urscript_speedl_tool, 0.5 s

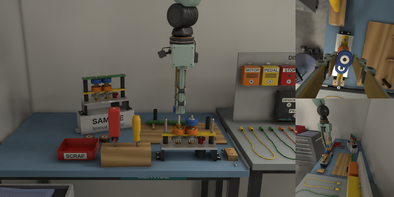R 124 372 1151, 0 100 2, 0 -2 100, 47. Camera 563, 0 29 96, 100 0 0

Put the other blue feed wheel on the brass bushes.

speedl(in_tool([0.000, -0.010, 0.009, 0.00, 0.00, 0.00]), a=5)
rq_move(200)
